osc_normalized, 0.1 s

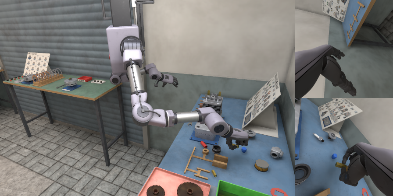R 505 -520 73, 22 -7 -97, 95 24 20, 2, tips 15 33 108, 22 55 110, 5 44 63, -12 42 56, -28 39 51. L 344 282 110, 24 63 -74, -96 26 -8, 96, tips 15 12 123, 26 -105 124, 5 -106 125, -16 -106 122, -40 -102 103. Base. Camera 20 -1217 707, 8 91 -42, 99 -11 -6

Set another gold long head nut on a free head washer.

[0.012, 0.072, 0.047, -0.032, -0.060, 0.097, 1.00, 0.000, 0.000, 0.000, 0.000, 0.000, 0.000, 0.000, 0.000, 0.000, 0.000, 0.000, 0.000, 0.000, 0.000, 0.000, 0.000, 0.000, 0.000, 0.000, 0.000, 0.000, -1.00, 0.000, 0.000, 0.000, 0.000, 0.000, 0.000, 0.000, 0.000, 0.000, 0.000, 0.000, 0.000, 0.000, 0.000, 0.000, 0.000, 0.000, 0.000]
